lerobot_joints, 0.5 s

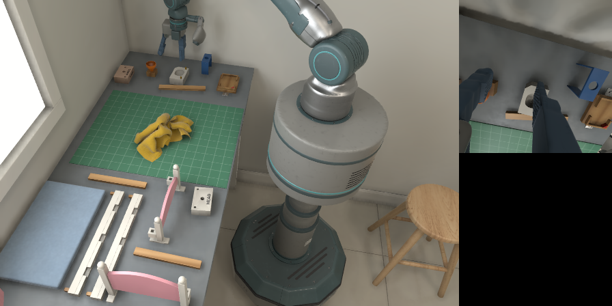R joints -10 58 77 0 45 -120, 680 113 72, -1 0 -100, -77 -64 1, 72. Torso joints 252. Base. Camera -478 821 958, 51 -45 -73, -62 -79 5
{"j1.pos": -9.9, "j2.pos": 57.9, "j3.pos": 77.2, "j4.pos": -0.1, "j5.pos": 45.0, "j6.pos": -120.0, "grip.pos": 80, "t1.pos": 251.9, "forward.pos": 0.0, "left.pos": 0.0, "turn_left.pos": 0.0}

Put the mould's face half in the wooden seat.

{"j1.pos": -11.8, "j2.pos": 52.5, "j3.pos": 89.4, "j4.pos": -0.1, "j5.pos": 38.2, "j6.pos": -117.6, "grip.pos": 80, "t1.pos": 251.9, "forward.pos": 0.2, "left.pos": -0.1, "turn_left.pos": 0.0}
